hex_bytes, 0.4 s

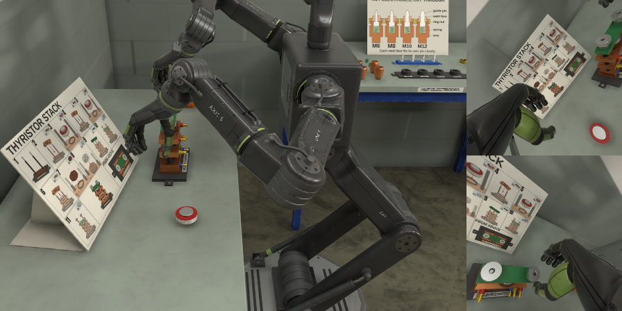R -176 531 1252, 3 100 5, -92 1 40, 44, tips 14 17 124, 21 76 125, 4 76 125, -12 77 122, -27 79 109. L -172 533 920, -2 100 -7, 92 -1 -39, 44, tips 15 -18 124, 21 -76 125, 4 -76 125, -12 -77 122, -28 -79 109. Base. Camera 755, 1 51 86, 100 -2 0

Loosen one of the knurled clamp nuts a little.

81B7F59618008008008AE8008008008008008008008008008008008008008008008008008008008008008C2800800800800800800800800800800800800800800800800800800
